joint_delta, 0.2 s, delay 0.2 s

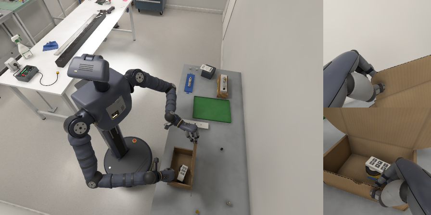R joints 31 25 -48 87 58 -48 20, 530 -8 929, -22 50 -84, 91 41 0, 0, tips 16 40 124, 16 53 125, 6 45 63, -10 43 56, -22 41 51. L joints 30 43 -47 124 -18 -63 90, 590 166 1145, 71 -23 -67, -71 -31 -63, 0, tips 16 -37 124, 17 -50 125, 7 -45 63, -10 -43 55, -22 -42 51. Torso joints 839. Base. Camera 689 -328 2126, -35 48 -81, 80 60 1

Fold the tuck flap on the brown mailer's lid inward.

R499500499497500500498500t502520491i504479490m500500500r500499500l501499501 L407480471481190554592500t502476490i504519491m500500500r500500500l501501500 B500500500
